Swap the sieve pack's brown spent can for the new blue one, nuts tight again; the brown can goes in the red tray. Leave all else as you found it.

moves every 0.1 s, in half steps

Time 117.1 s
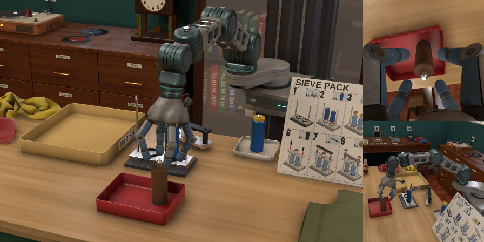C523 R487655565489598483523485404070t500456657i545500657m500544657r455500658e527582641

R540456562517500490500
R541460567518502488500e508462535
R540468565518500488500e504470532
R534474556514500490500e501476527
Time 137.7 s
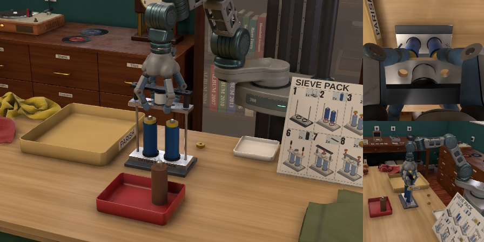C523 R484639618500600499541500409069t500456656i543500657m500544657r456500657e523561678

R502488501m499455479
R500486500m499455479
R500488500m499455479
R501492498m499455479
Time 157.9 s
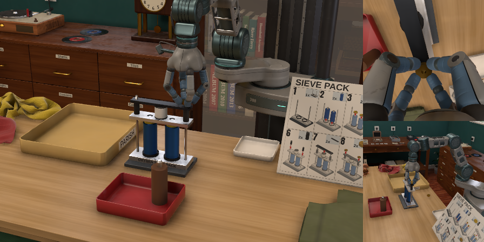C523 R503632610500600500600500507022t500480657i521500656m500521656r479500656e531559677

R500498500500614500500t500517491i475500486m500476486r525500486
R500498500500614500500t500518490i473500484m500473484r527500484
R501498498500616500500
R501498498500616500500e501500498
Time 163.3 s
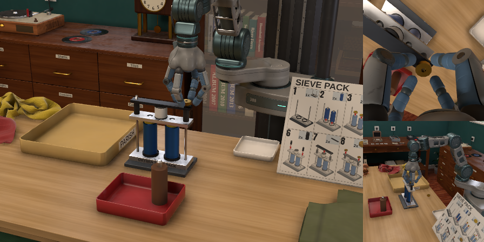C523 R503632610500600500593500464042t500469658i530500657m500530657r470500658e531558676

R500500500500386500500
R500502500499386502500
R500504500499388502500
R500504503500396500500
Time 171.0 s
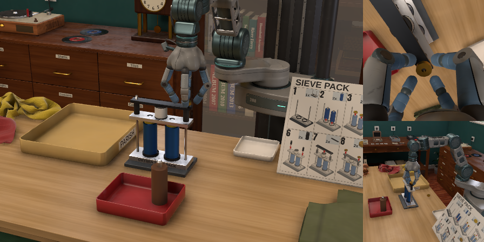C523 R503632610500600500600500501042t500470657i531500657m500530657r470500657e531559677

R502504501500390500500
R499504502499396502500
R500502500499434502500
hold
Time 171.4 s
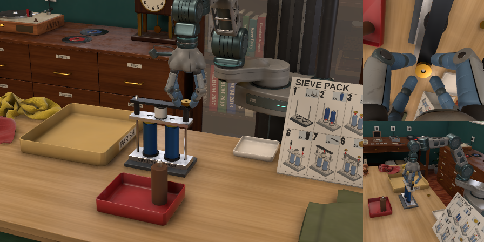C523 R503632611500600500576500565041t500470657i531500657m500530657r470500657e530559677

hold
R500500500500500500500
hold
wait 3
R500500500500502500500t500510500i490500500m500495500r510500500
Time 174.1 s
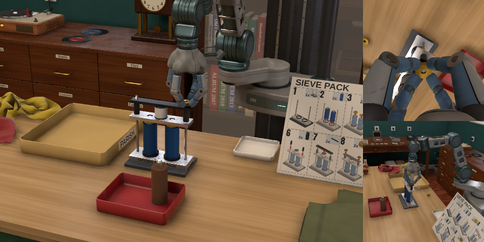C523 R503633610500600500434500425021t500480656i520500656m500520656r480500656e534556674

R500498500500610500500e503500500
R500498500500610500500
R498498499500610500500
R498498499500612500500
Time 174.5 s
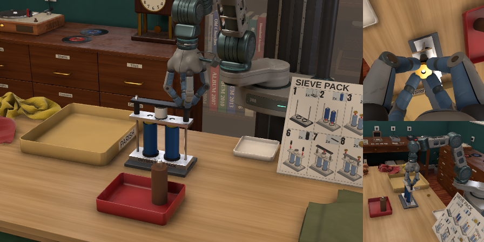C523 R503633610500600501400500498021t500480656i520500656m500520656r480500656e535555673

R500498500499612502500
R500498500499610502500i469500480r530500481
R500498500500610500500
R500498500500610500500
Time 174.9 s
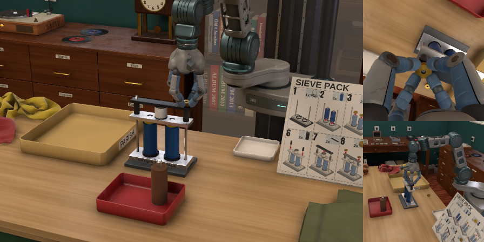C523 R503633610500600500431500572021t500480656i520500656m500520656r480500656e538554672

R500498500500612500500e507498497
R500498500500612500500
R500498500500602500500
R500498500500564500500
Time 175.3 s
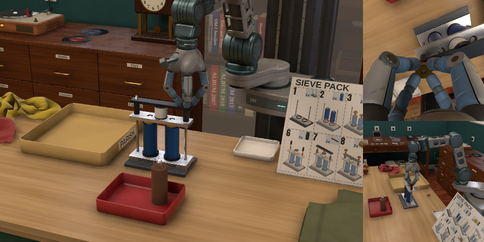C523 R503633610500600500501500600021t500480656i520500656m500521656r480500656e539554671

R500498500500524500500
hold
hold
R500498500500496500500t500514493i476500486m500479488r523500487
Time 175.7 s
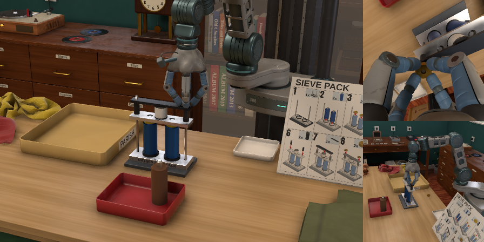C523 R503633610500600500505500600021t500480656i520500656m500521656r480500656e540554671

R500498500500494500500t500505498i491500496m500492497r508500496
R500496500500492500500t500499500i501500500m500501500r499500500
R500496500500482500500t500497500i503500500m500503500r497500500
R500496500500444500500t500495500i505500500m500505500r495500500
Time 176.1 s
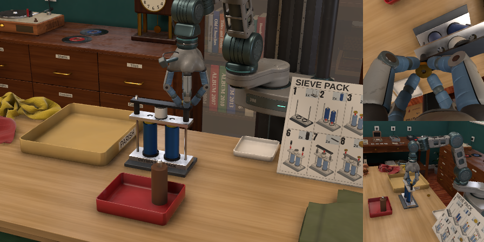C523 R503633610500600500492500600027t500478656i523500657m500524657r477500657e540554671

R500496500500404500500t500492500i508500500m500508500r492500500
R500498500500388500500t500493501
R499498502500386500500m500504501
R500500500500384500500
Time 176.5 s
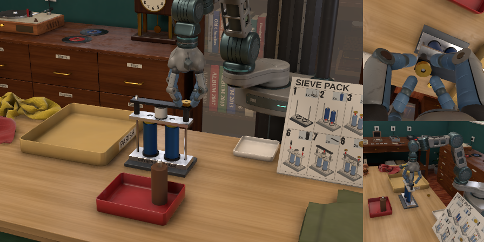C523 R503632610500600500421500561041t500470657i530500657m500530657r470500657e538554672

R500500500500384500500
R500500500500384500500e485504511
R500498500500384500500
R499500502500386500500
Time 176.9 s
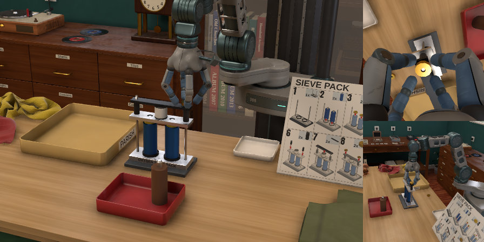C523 R503632610500600500402500479041t500470657i530500657m500530658r469500657e535555674

R500500500500386500500
R500500500501384498500
R500500500501384498500
R500500500500386500500
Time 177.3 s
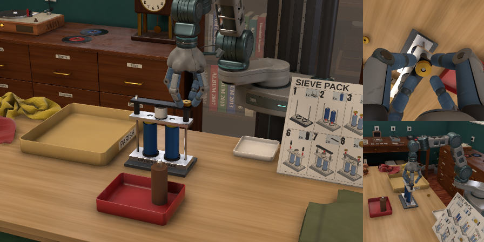C523 R503632610500600500453500412041t500470657i530500657m500530658r469500657e534556675

R503500500500386500500
R500498500500384500500
R498500499500384500500
R500502500500386500500e490508508
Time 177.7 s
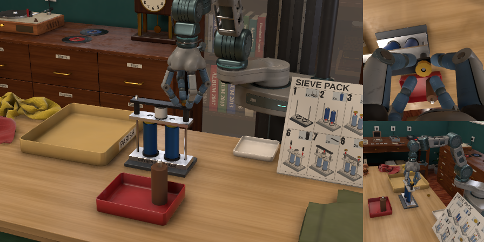C523 R503632610500600500537500407041t500470657i530500657m500530658r469500657e532557675

R502502501500386500500
R499502502500384500500
R500502500500392500500
R500502500500434500500
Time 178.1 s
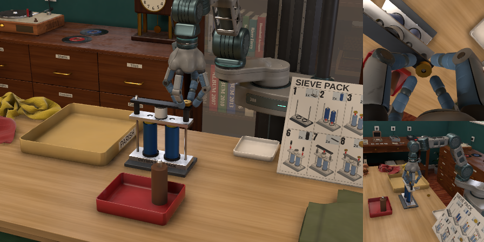C523 R503633610500600500592500462041t500470657i530500657m500530658r469500657e531558676

R500500500500476500500
hold
hold
hold
hold
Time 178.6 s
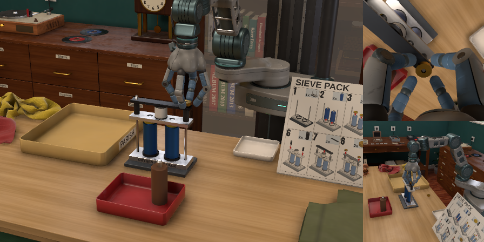C523 R503633610500600500594500466041t500470657i530500657m500530658r469500657e531558676

R500502500500504500500t500509500i490500500m500495500r510500500
hold
R500502500500504500500t500505500i496500500m500495500r506500500
R500502500500506500500t500501500i499500500m500495500r504500500
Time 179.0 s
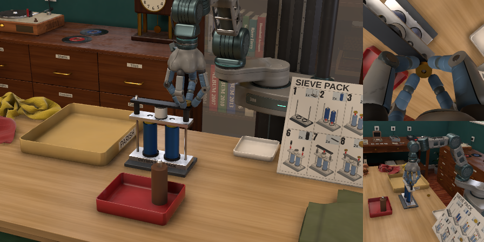C523 R503633610500600500593500463030t500477658i524500658m500525658r477500657e531558676

R500502500500506500500t500499500i501500500m500495500r499500500
R502500501500514500500t500506497i490500496m500491496r509500496
R502500501500548500500t500517491i474500486m500476486r525500486
R500500500500586500500t500527485i462500475m500465476r538500475
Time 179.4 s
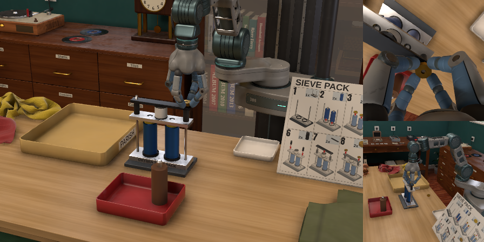C523 R503633610500600500580500440023t500479656i521500656m500521656r479500656e531558676

R500498500500604500500t500526485i462500474m500465475r538500474
R500498500500606500500t500526485i462500473m500464475r538500473
R500498500500606500500
R500498500500608500500t500525485i463500474m500465475r537500474e502500501
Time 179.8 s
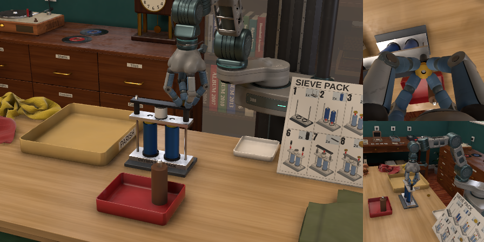C523 R503634610500600500513500401022t500480656i521500656m500520656r480500656e532557675

R500498500500608500500m500465476
R500498500500606500500
R500498500500606500500
R500498500500608500500
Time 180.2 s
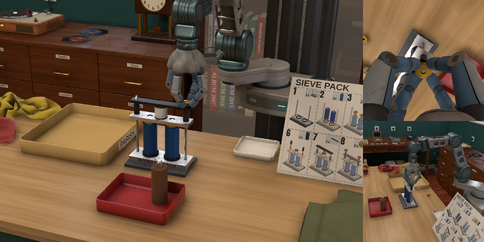C523 R503634611500600500438500422022t500480656i521500656m500521656r480500656e533556675

R500498500500608500500
R500498500500606500500
R500498500500606500500
R500498500500608500500
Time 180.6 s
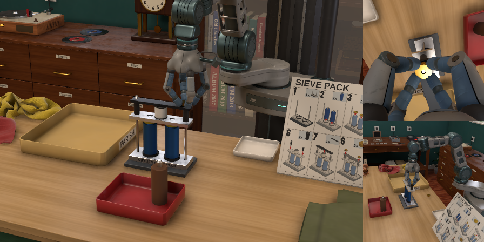C523 R503634610500600500400500491022t500480656i521500656m500521656r480500656e535555674

R500498500500608500500e504498498
R500498500500606500500t500524486i464499475m500466476r536499474
R500498500500606500500
R500498500499604502500
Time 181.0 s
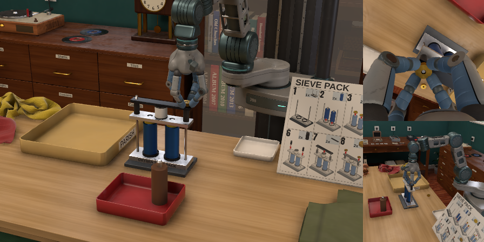C523 R503634610500600500424500565022t500480656i521500656m500521656r480500656e537555673

R500498500499582502500
R500498500500556500500
R498498499500536500500
R498498499500522500500
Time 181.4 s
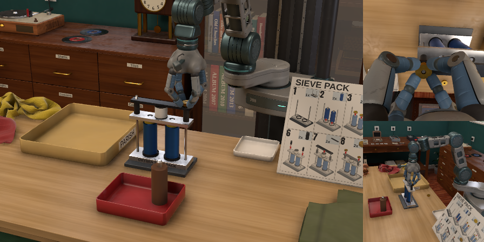C523 R503634610500600500455500589022t500480656i521500656m500521656r480500656e538554672

R500498500500512500500
hold
Ri463499475r537499474
hold
Rt500519490i471499482m500473483r529499481
R500498500500502500500t500507497i490500495m500490495r511500495
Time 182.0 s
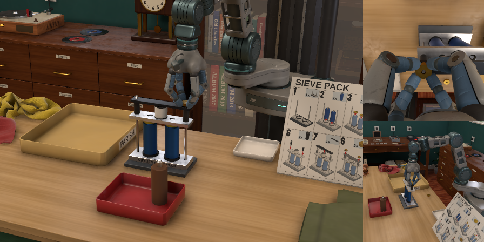C523 R503634610500600500458500591022t500480656i521500656m500521656r480500656e539554672

R500498500500504500500t500499500i501500500m500501500r499500500
R500498500500504500500t500497500i503500500m500503500r497500500
R500496500500504500500t500495500i505500500m500504500r495500500
R500484500t500493500i507500500m500507500r493500500
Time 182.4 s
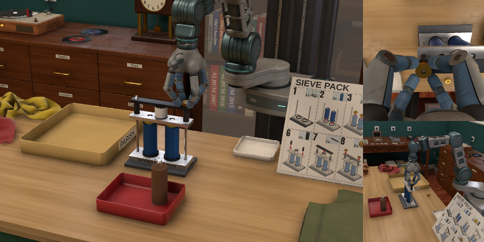C523 R503633610500600500461500592030t500475656i525500656m500525656r475500657e539554672

R499470502500498500500t500494501m500506501r493500501
R498458510500478500500t500496501i504500501
R496454527500454500500
R489478561500428500500r499500500e494488557
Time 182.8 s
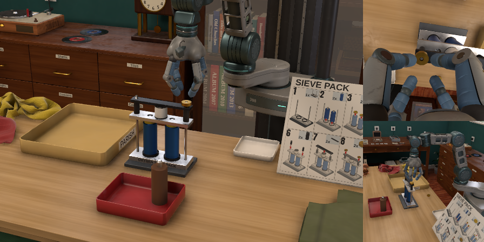C523 R502624614500600499440500580040t500470657i530500657m500530657r470500657e539553675

R485512592500408500500e491486579
R480538608501404498500e492488587
R482552609501410498500m500501500
R483564608500414500500t500499500
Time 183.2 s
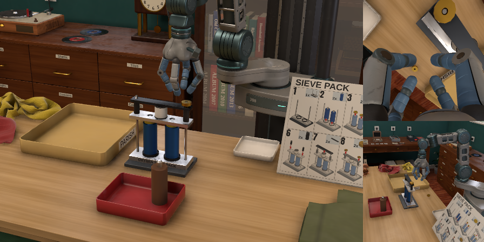C523 R498633637500600500403500523041t500470657i530500657m500530657r470500657e538550693

R483568605500416500500
R484576599500416500500
R485584592500412500500
R485594580502410501500
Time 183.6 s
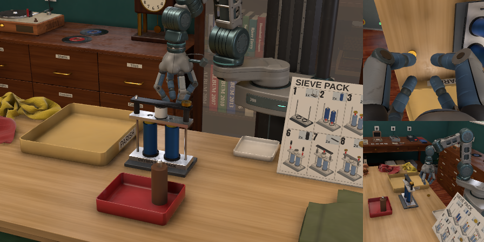C523 R495651658500600499409500459042t500469657i530500657m500531657r469500657e536550705

R489602565502410501500
R492604546500416500500
R495596531500426500500
R499572516500448500500
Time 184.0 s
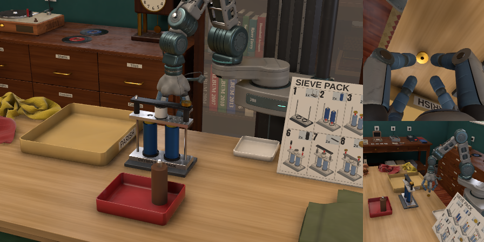C523 R494673668501600500447500415042t500469657i530500657m500531657r469500657e527553703

R499546504499468502500
R500520500499486502500
hold
R501500498
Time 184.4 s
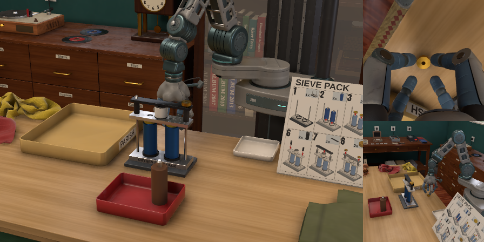C523 R494677668500600499455500411042t500469657i530500657m500531657r469500657e524555700

hold
R500502500
R499510502
R497522500
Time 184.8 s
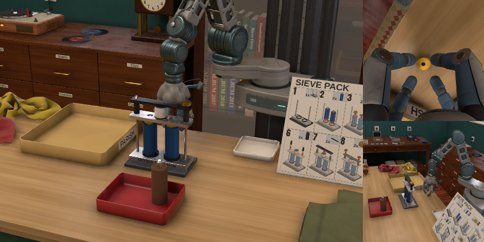C523 R494679668500600500455500411042t500469657i530500657m500531657r469500657e523555700

R498530499
R498532499
R500528500
R500520500
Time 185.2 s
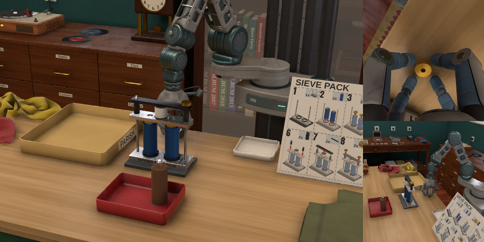C523 R493685668500600500455500411042t500469657i530500657m500531657r469500657e519558696

R500510500
hold
Ri501500500
hold
Rt500505500i495500500m500495500r505500500
Rt500510500i490500500m500490500r510500500
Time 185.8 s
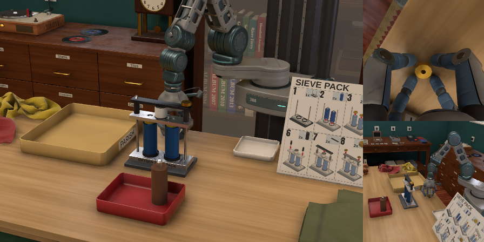C523 R493685668500600500455500411038t500471657i529500657m500529657r471500657e519558695

Rt500510496i483500493m500483493r517500493
Rt500521489i467500481m500467481r533500481
Rt500528483i458500470m500459470r541500470
Rt500526485i461500472m500462473r539500473
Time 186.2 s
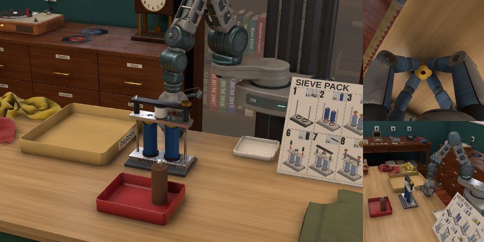C523 R493686668500600499455500411021t500480654i520500655m500520655r480500655e519559695

R500496500500498500500
R500486500500494500500
R500470500500486500500r538500472
R502444501502466501500
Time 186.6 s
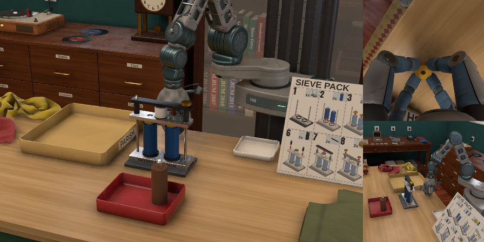C523 R493681668500600500463500407021t500480654i520500655m500520655r480500655e521557697

R500418500502446501500
R497398493500428500500
R492388487501416498500
R483388476501408498500
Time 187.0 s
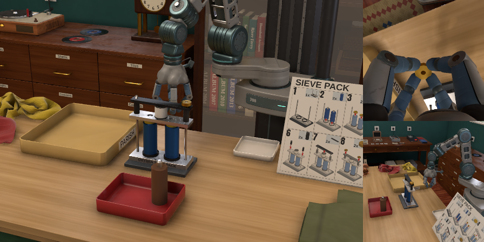C523 R492659666500600500517500402021t500480654i520500655m500520655r480500655e531551708

R476392464501402498500e510498521
R468400448500400500500
R460410438500400500500
R453424423502400501500
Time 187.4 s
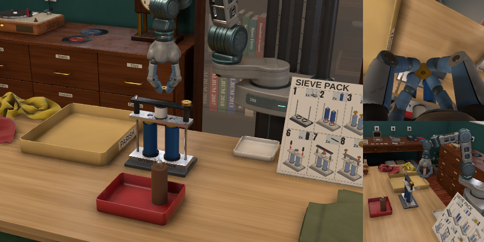C523 R485638654500600499579500439021t500480654i520500655m500520655r480500655e530552709

R448438414502404501500
R442450408500410500500
R440460404500416500500
R444470409500430500500
